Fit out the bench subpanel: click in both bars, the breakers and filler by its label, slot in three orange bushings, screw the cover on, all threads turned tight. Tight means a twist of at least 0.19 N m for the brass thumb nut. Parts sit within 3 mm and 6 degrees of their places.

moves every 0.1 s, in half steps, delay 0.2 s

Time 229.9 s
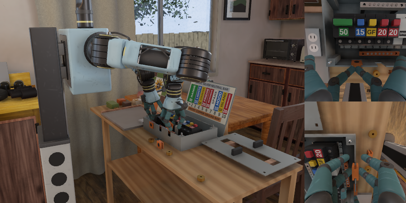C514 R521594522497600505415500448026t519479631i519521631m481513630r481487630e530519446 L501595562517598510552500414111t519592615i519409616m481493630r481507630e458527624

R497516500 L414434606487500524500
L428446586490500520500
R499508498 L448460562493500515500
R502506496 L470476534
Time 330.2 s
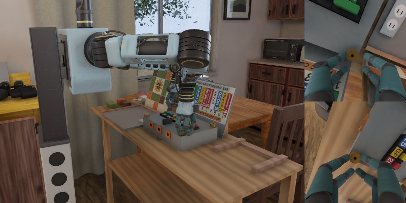C514 R534597511500600500551500586021t518481631i519519631m481508628r481491628e529508442 L532597603500600500420500560035t519525631i519474631m481475631r481525631e458535621

Rt500492499i500507499m500513501r500488501 Lt500502501m500495501r500505501
R497498500499508498500t500492500m500513502r500487502 Lm500496501
R495498503499490498500t500497500i500503500m500512502r500489502 L495500493499500498500
R491500511500464500500i500501500r500493501 L493504483499490498500
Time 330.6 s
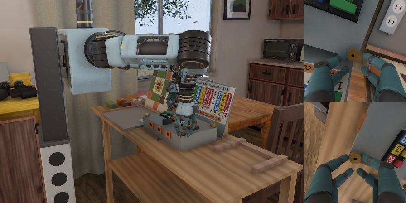C514 R534597510500600500558500582032t518475631i519524631m481515629r481484629e529508442 L533597603499600500425500567034t519525631i519475631m481476631r481524631e458534621

R476500525500444500500t500502500m500505501r500496501 L476504470500484500500
R454500538500438500500 L455502458500480500500e477504516
R440500526500450500500 L457500450500484500500
R438498493500468500500r500499500 L484500443
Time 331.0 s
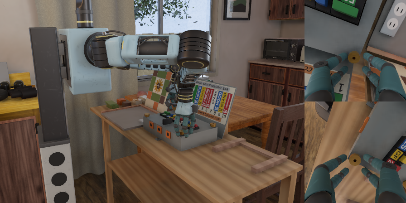C514 R532597513500600500541500591036t518474631i519526631m481524631r481476631e530508445 L531597600500600500422500563035t519525631i519474631m481475631r481525631e457535622

R465498458 L522500455500494500500
R506500439e482494447 L556498482
R544500449e484492457 L561498520
R569502473m500493499 L549498551r500494499
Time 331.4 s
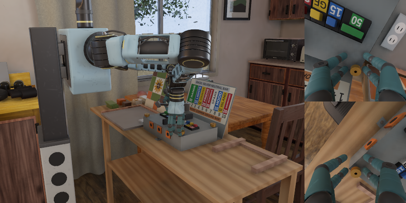C514 R524597513500600500525500597035t518475631i519526631m481525631r481475631e530508445 L528598593500600500419500558035t519525631i519474631m481475631r481525631e457536621

R572502508m500487498 L515500566r500489499
R559500544i500499500 L478498572r500494499
R535500566i500491499m500498500 L455500557r500498500
R492500575 L432502519500502500500t499496499
